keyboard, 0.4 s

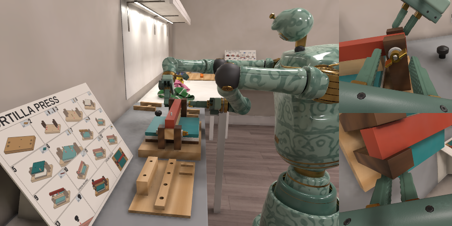R -15 276 1076, -8 76 -64, -10 -64 -76, 14. L 105 277 1060, -99 0 12, 12 38 92, 45. Base. Camera 397, 0 29 96, 100 1 0

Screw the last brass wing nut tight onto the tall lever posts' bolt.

R> x14 L> a2 w1 i48 l6
